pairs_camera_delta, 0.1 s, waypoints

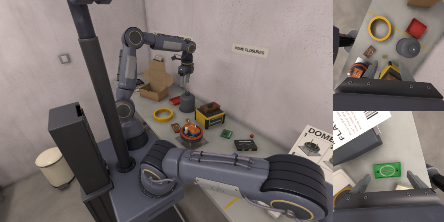R 516 477 387, 6 83 55, -98 15 -12, 104. L 115 -179 1035, -3 81 59, 57 -47 67, 60. Base. Camera 1548, -7 -84 -54

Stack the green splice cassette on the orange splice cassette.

R: position x=+1 y=+8 z=+4 rotation rx=-0.3 ry=+0.3 rz=-0.2 | L: position x=+0 y=+0 z=+1 rotation rx=+0.2 ry=+0.0 rz=+0.0 | base forward=+0 left=+0 turn_left=+0.0
